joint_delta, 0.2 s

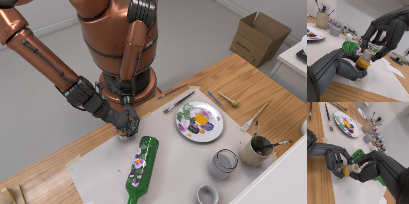R joints 50 58 29 99 -39 6 -43, 496 -273 846, -1 0 -100, 79 61 -1, 18, tips 11 22 104, 20 53 105, 5 52 104, -8 34 52. L joints -34 112 0 65 15 -67 61, 492 -271 798, 45 -85 -26, -88 -47 0, 28, tips 13 -19 104, 20 -59 105, 6 -59 105, -8 -36 47. Torso joints 203. Camera 841 -376 1490, -47 33 -82, 57 82 0

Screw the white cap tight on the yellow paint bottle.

R323444283579691288613485t504520494i498491497m500493497r500500498 L499503500496501502498485t499480494i498511497m499511496r500500500
